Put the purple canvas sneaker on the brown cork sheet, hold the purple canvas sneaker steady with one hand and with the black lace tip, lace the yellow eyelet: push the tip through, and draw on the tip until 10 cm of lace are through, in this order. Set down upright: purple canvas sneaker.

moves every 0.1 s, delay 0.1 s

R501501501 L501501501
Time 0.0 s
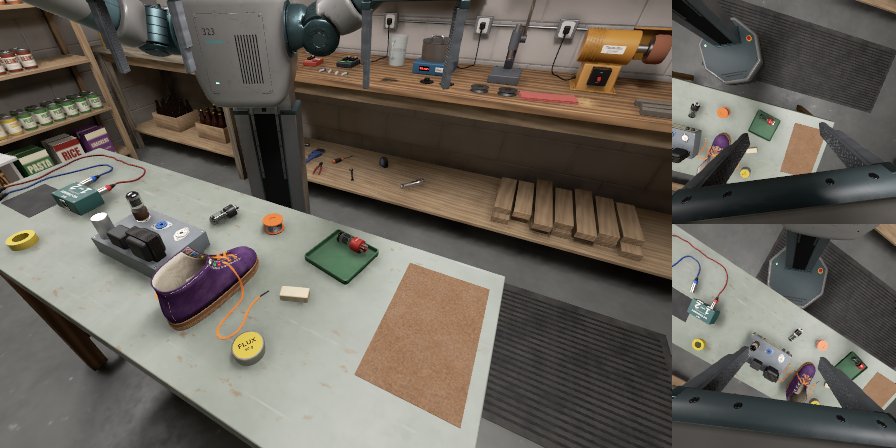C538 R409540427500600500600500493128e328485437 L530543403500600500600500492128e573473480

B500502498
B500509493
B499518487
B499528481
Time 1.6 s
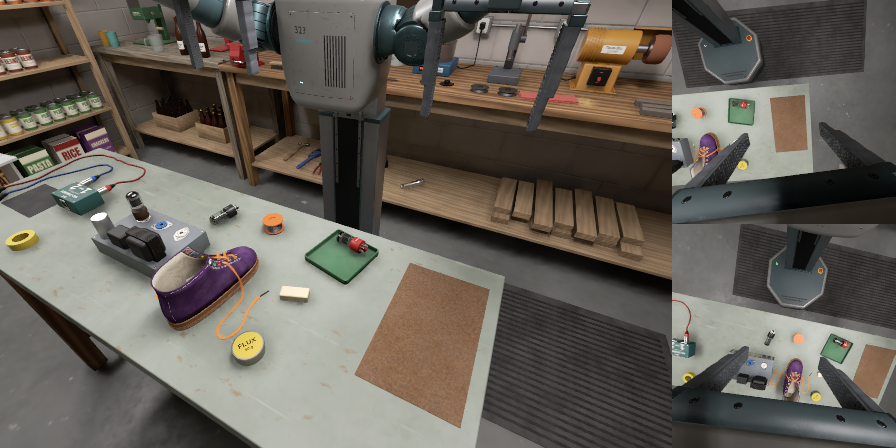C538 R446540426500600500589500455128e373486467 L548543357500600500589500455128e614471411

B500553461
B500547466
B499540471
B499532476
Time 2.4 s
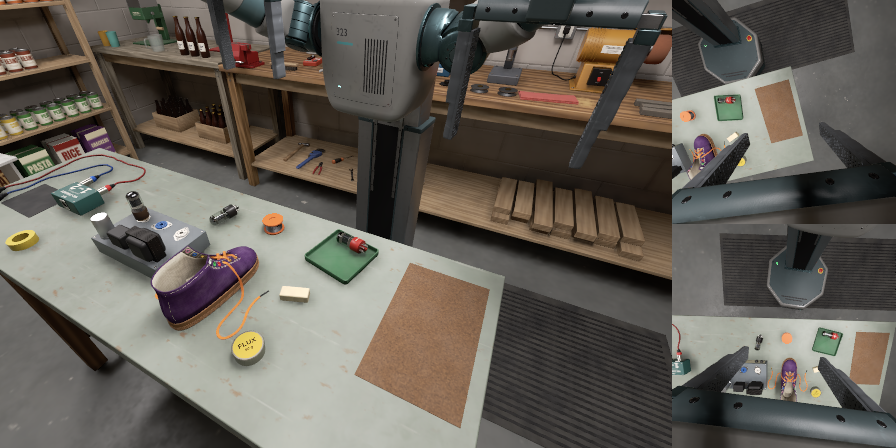C538 R458540422500600500582500443128e392487473 L550543339500600500582500442128e622471383

hold
hold
hold
hold
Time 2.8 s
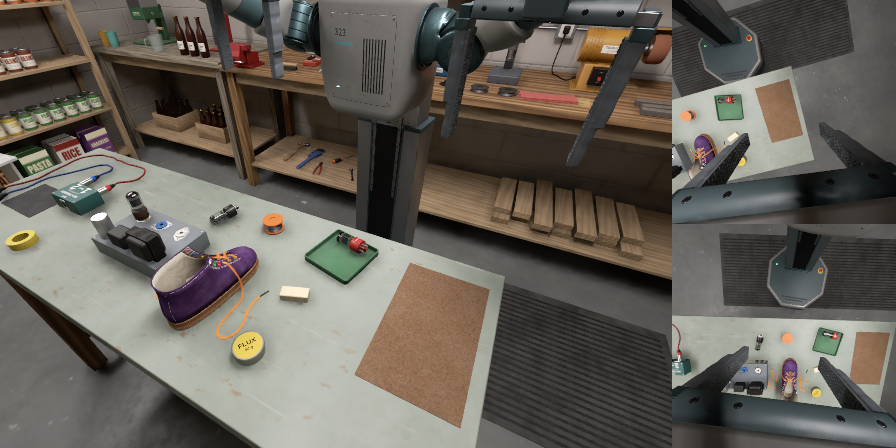C538 R458540422500600500582500443128e392486473 L549543340500600500582500442128e623472384

hold
hold
hold
R499507498497500502486 L518501494492500506460
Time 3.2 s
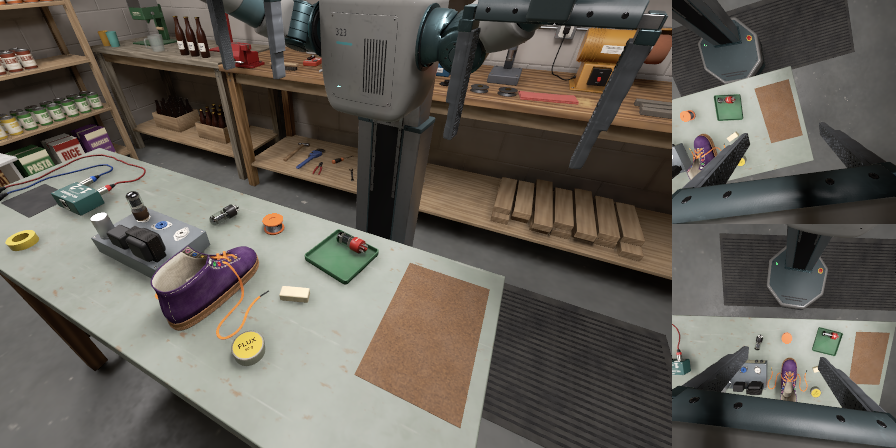C538 R458540422500600500582500443128e392486473 L550543340500600500582500443128e623472384

R499513494494500504500 L535502485484500511460
R501515493492499505500 L544502482480500514460
R502512494493499505500 L540501484482500512460
R499512494493499504500 L534501486484500511460
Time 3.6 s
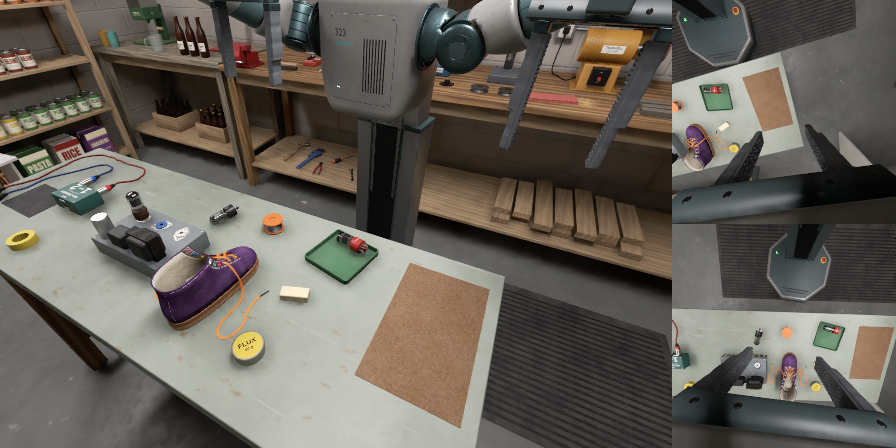C538 R458544420495600493582500443114e392487472 L563543334485597480582501442049e645489390

R496513494494500503500 L530501486485500509471
R495512495495500503500 L526501488486500508500
R498509496495500503500 L523501490488500507500
R500508496495499503500 L520500491489500506500e495597479
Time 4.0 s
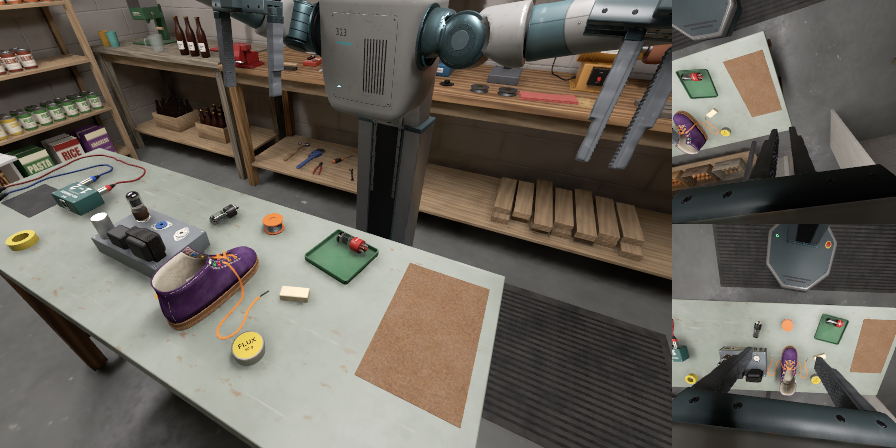C538 R457548417491599486582500443114e392488472 L572543329474590464582501442020e657521390

R500508496496499503500 L520501492490500505500e486589479
R498508496496500502500 L521501493491499505500e483571486
R498508498496500502500 L522501493491499505500e488556496
R498510497494500503500 L528499491488499507500e486560501
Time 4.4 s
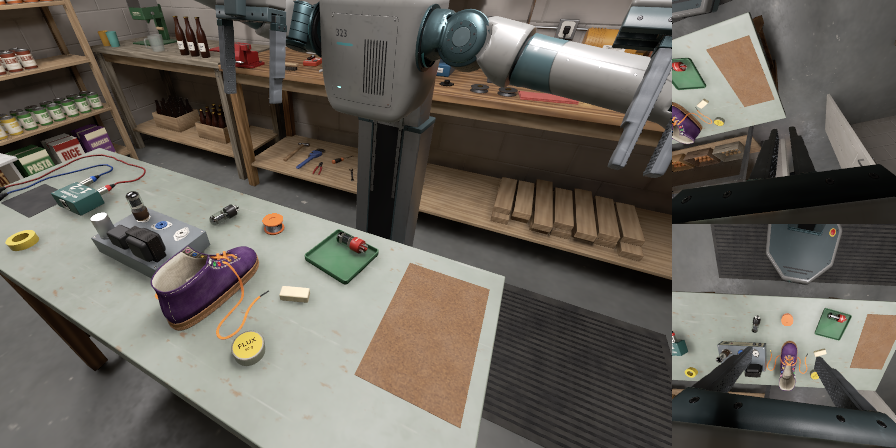C538 R457550415488597481583499444114e392489471 L579543325467582454581501442020e651552384

R498514494493500505500 L538499487483499510500e481571506
R498516491491500506500 L547499483480499514500e477578512
R498519488490499507500 L547500481476499516500e481576524
R498522488488499507500 L540501482474499517500e487568535
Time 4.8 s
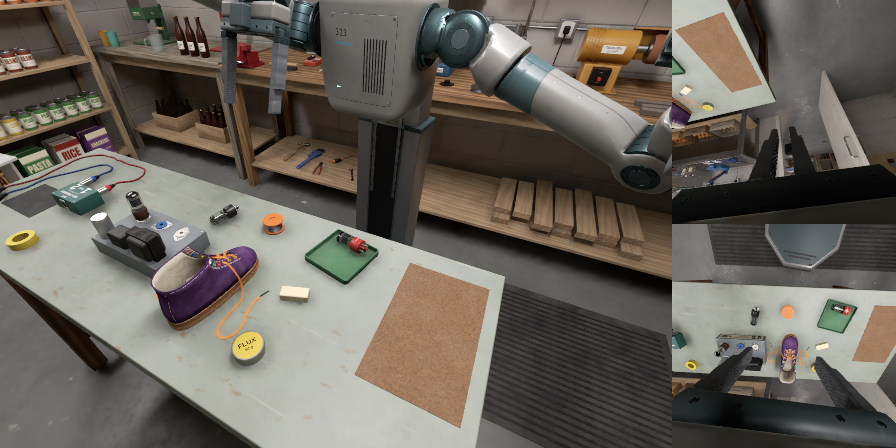C538 R456556412481594472583500444114e393490469 L593542319454563437581501442020e643579388

R497523487487499508500 L512509492483499509500e497541530
R497523487487499508500 L480518502497500499500
R497523487487499508500 L449523511508502491500
R497523487487499508500e510508482 L433526515512503489500
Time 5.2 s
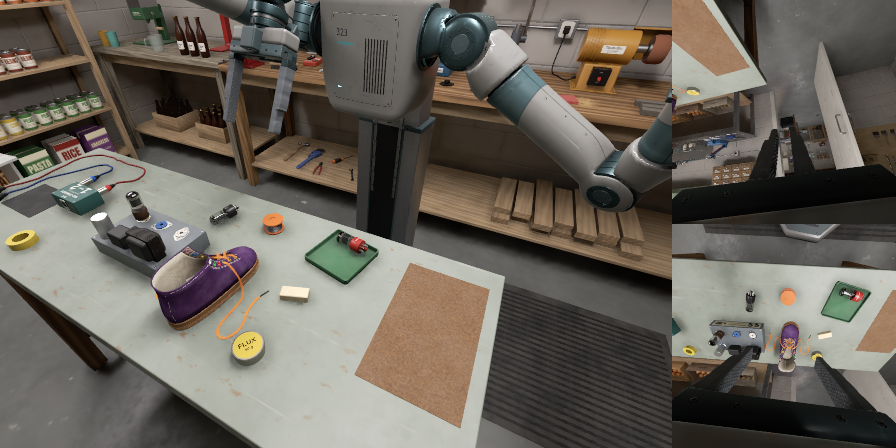C538 R455564407473586457584500445114e395493463 L589547317451554432581499441020e643587395

R497523487487499508500 L428526518513503489500
R498521488487499508500 L429525519513503489500
R499517491489499506500 L442521517511503491500
R499512494492499505500 L458516513508502494500e504455481
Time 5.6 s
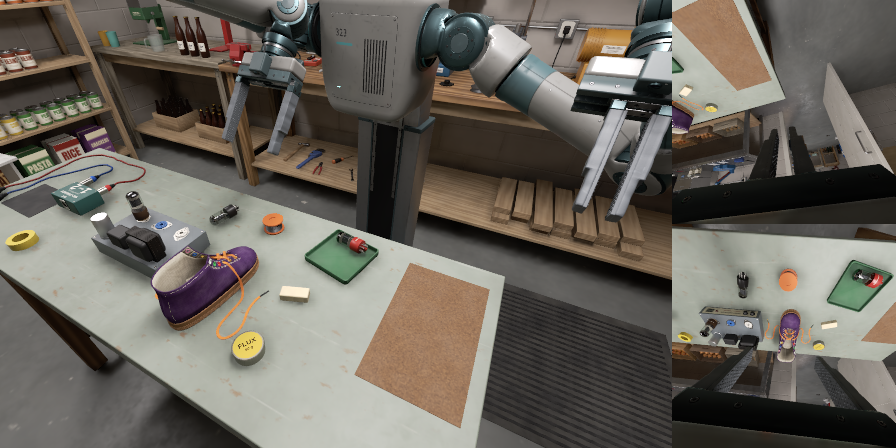C538 R454571402465576445584499446114e398497456 L565556323458570442579497438020e648569387

R499509496494500503500 L469512511506502496500e498467484
R499508496495500503500 L473509509505502497500e497467485
R499508497496500503500 L473509508505502497500e497464485
R499508497496499503500 L474509508505501497500e492469483
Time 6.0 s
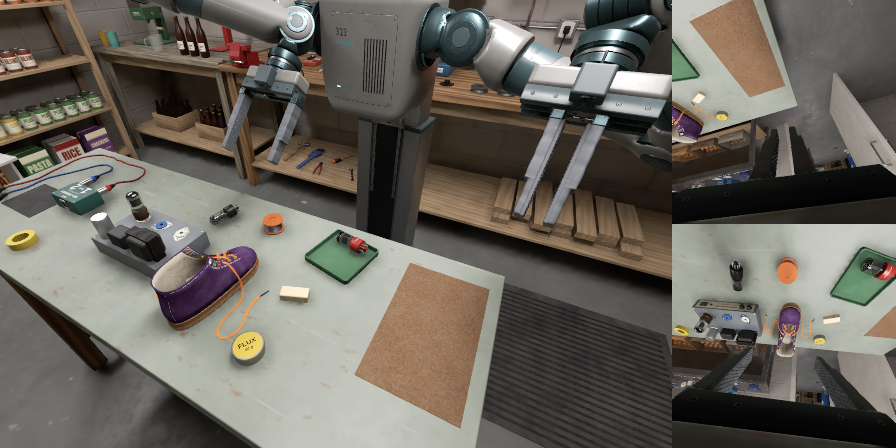C538 R454574400462571440584499446114e400500453 L554560326461576448577497437020e647557382

R499507497495499503500 L475508508505501497500e485480480
R499508497495499503500 L476508508505501497500e477497477
R499508497495500503500 L476509507505501497500
R499507497496500503500 L475509507504501496500
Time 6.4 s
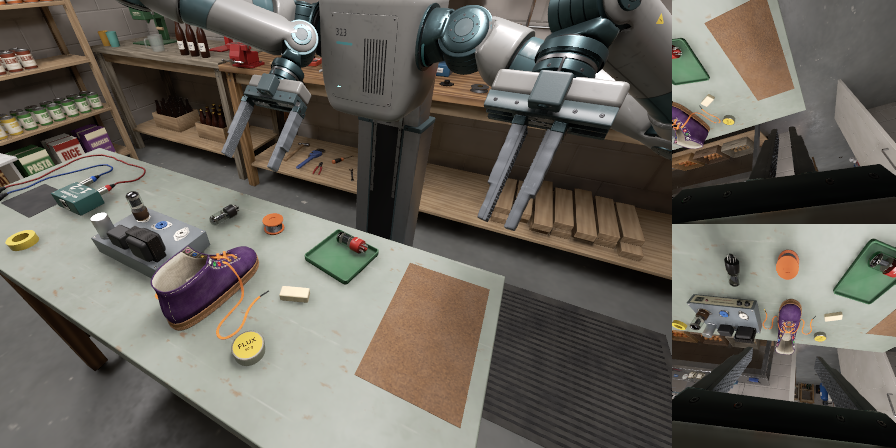C538 R454577398460566436585500447114e402503450 L545563328464581453577497436020e640554374

R499507498496500502500 L474508507504501496500
R499509497495500503500e508504491 L468510509505502495500
R498512495491499505500e516502485 L452515513508502493500e434514463
R498517492490499506500e521503481 L437520517511503491500e423501459
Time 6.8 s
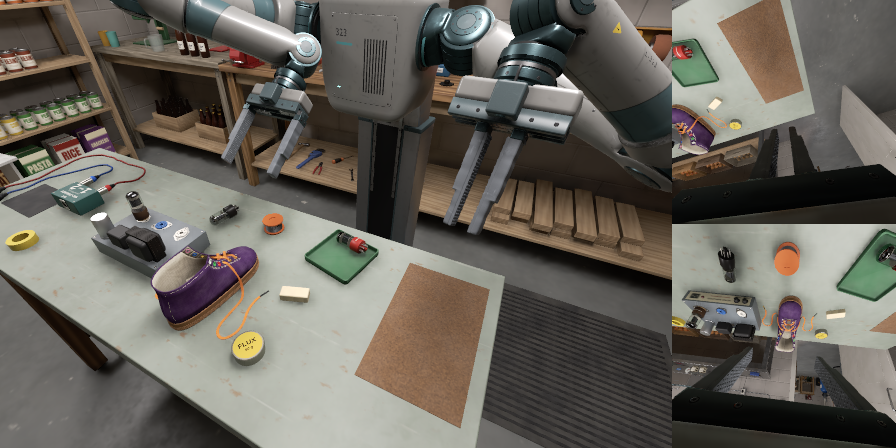C538 R453580396458559432585500447114e405505446 L534567331468586460575497434020e623560364

R498521491492499505500e517510483 L427523519513503489500e421484461
R497525491e509516488 L426523520513503489500e426470467
R497528492500500500500 L427523521513503489500e429463473
R498531493503500498500 L427522521512503489500e429459478
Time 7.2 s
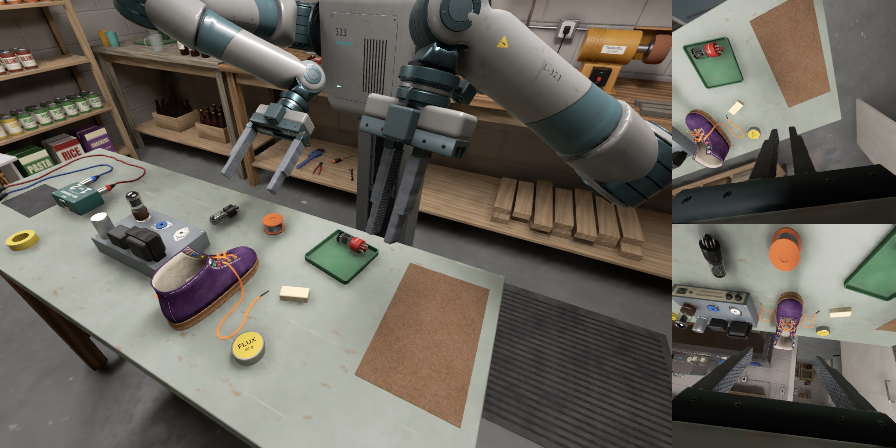C538 R452588392456553428585500448114e409510441 L507575338480595475573497431020e595552351

R497533493505500497500 L427522520513503490500e426458484
R497533494506500496500 L427523520513502490500e425457490
R496532494506500496500 L428525520514502490500e420470497
R497531495506499496500 L431529522512502491500
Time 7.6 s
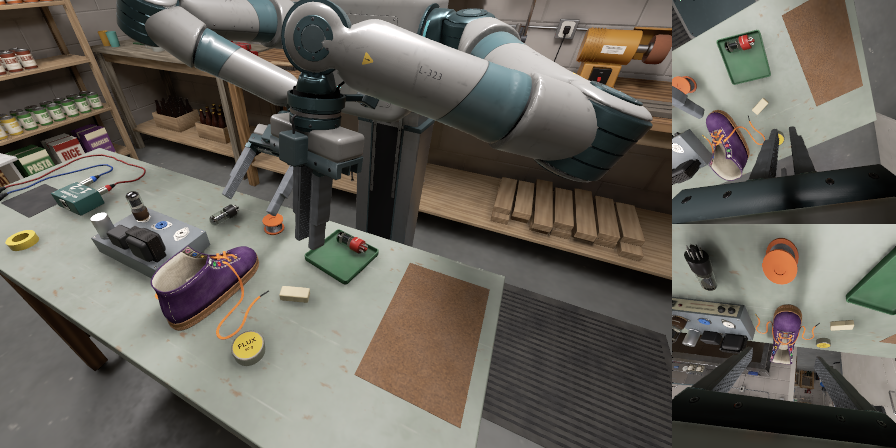C538 R451600389458559432585500447114e407517441 L482584345494599491570498429020e568538347

R497527496506499497500e486519507 L436537524509502494500
R497524497505500497500e488518506 L444544525505501497500
R498522498504500497500 L456547523
R499518498503500498500 L469541519
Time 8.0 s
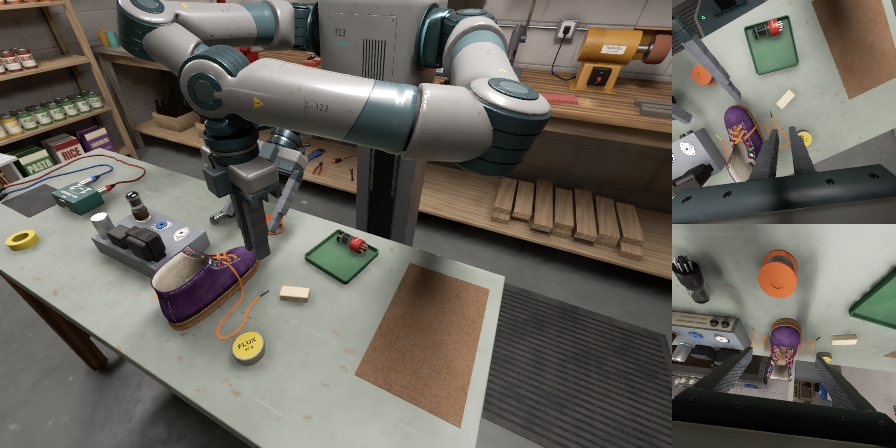C538 R450609388460565436585500448114e404524442 L461597353501600499569499428020e545542351

L484526512
R500504500 L494512506
L500503502500500501500
L500501502
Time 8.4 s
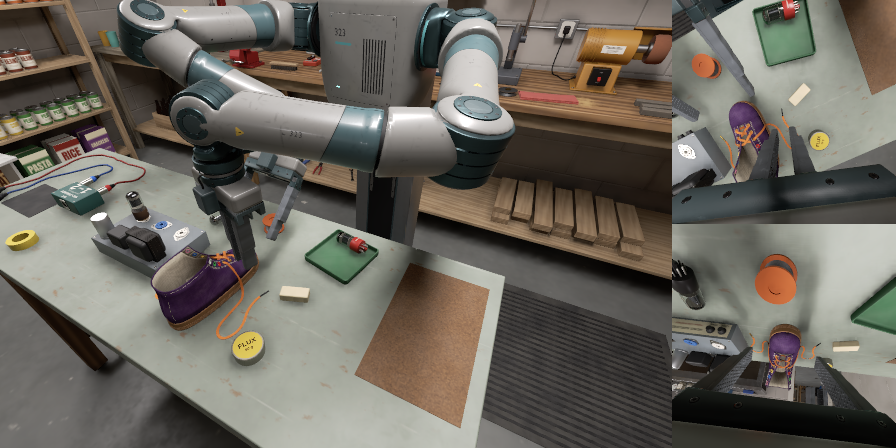C538 R450611387461567437585500448114e404525442 L457604355500600500569499428020e541546352

hold
L500501501
hold
L501501501
R501501502
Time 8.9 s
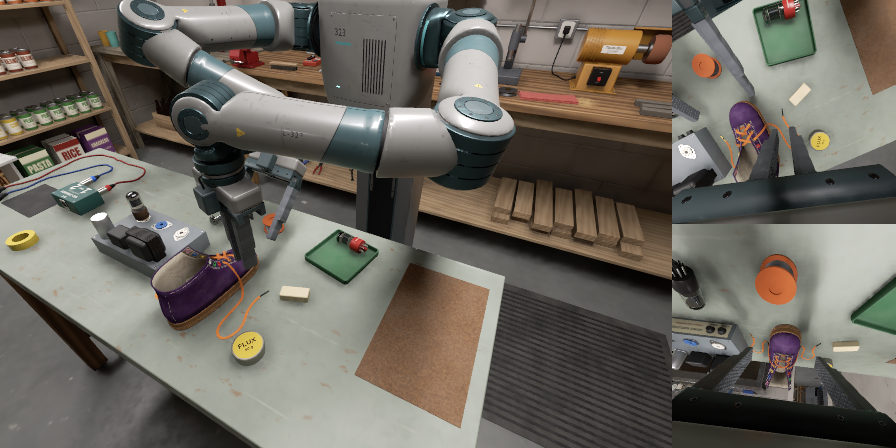C538 R450611387461567437585500448114e404525442 L457604355500600500569500428020e542547352

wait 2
R500501501
hold
L500501501500500500504
L500511501
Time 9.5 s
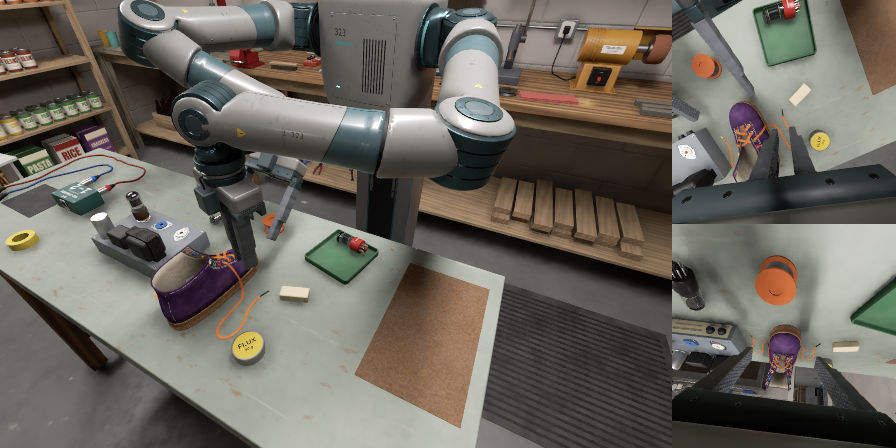C538 R450611387461567436585500448114e404525442 L457604356500600500569500428020e542547352

L500524502
L501538502
L501545502500501500500
L501543501
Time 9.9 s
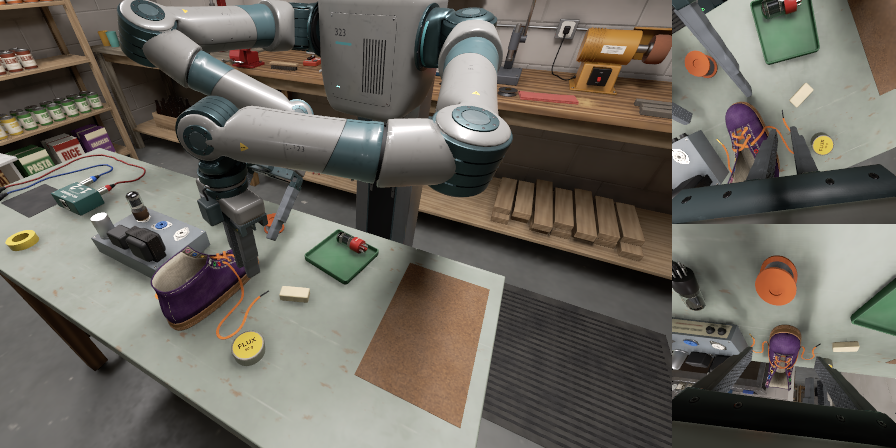C538 R450611387461567436585500448114e404525442 L457613356500600500569500428024e542553353

L501536502
L500528502
L500522501
L500515501
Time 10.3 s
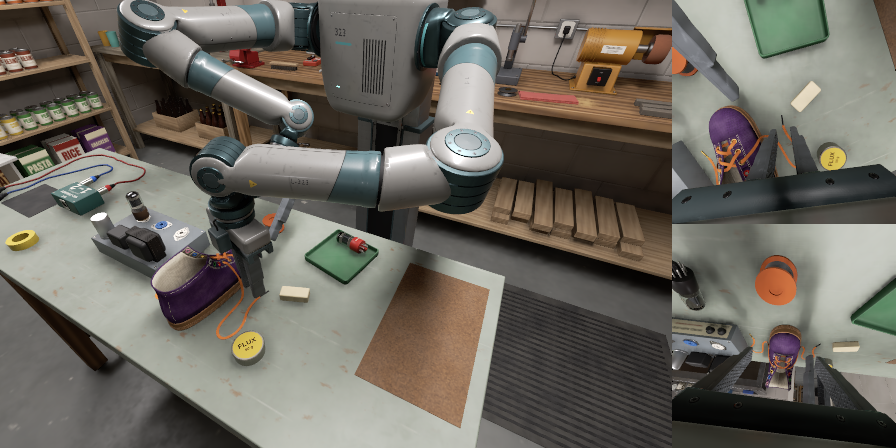C538 R450611387461567437585500448114e404525442 L457626356500600500568500427024e542559355

hold
hold
hold
hold
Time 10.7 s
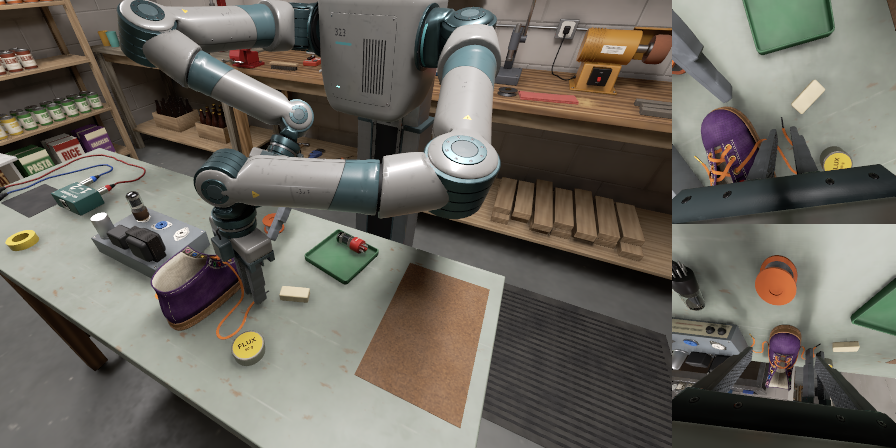C538 R450611387461567436585500448114e404525442 L457628356500600500568500427024e542560355

hold
L501502501
L501503501500501500500
L501505502
L500505502
L500505501
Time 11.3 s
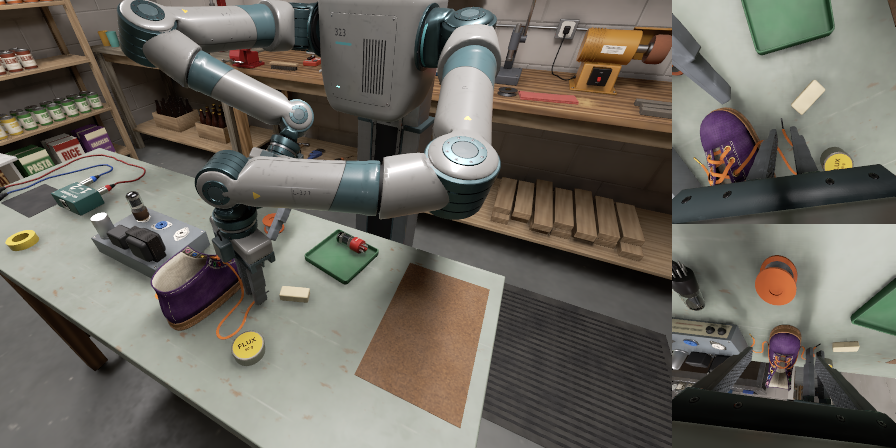C538 R450611387461567436585500448114e404525442 L457629356500600500568500426024e542561355

L500504501
L500503501
L500503501
L500503501
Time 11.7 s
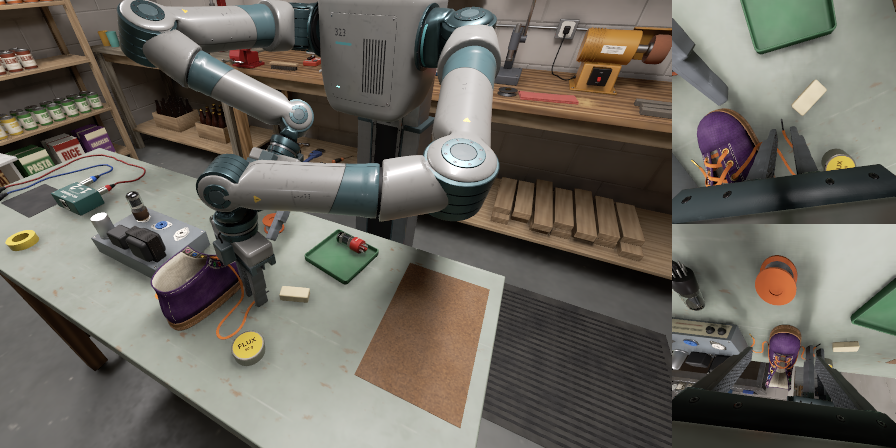C538 R450611387461567436585500448114e404525442 L457631356500600500568500426024e542562355

L500503501
L500503501
L500503501
L500504501
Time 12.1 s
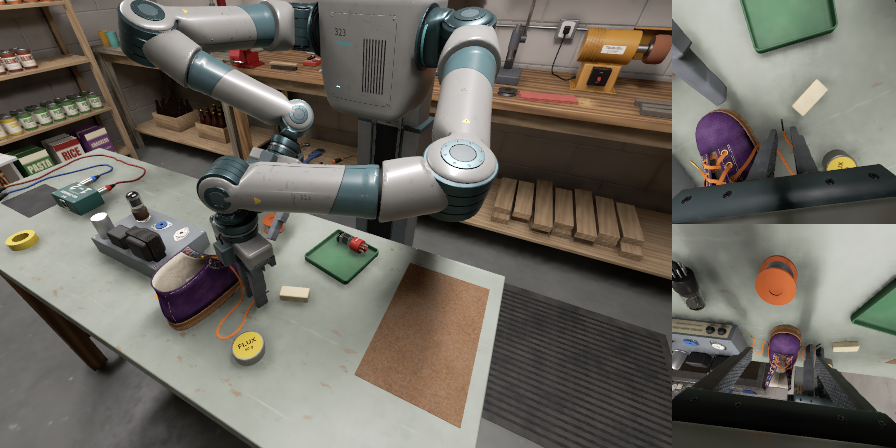C538 R450611387461567436585500448114e404525442 L457631356500600500568500426024e542562355

L500500501
hold
hold
hold
